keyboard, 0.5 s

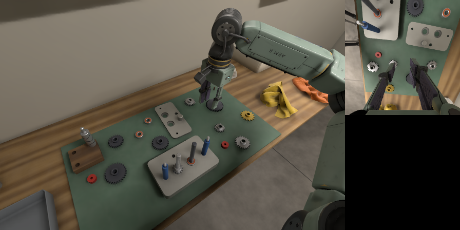R 135 413 432, 0 100 -1, -62 1 79, 36. Base. Camera 1421, 1 75 66, 100 -1 0

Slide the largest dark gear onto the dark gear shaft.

> d52 f46 w94 e4
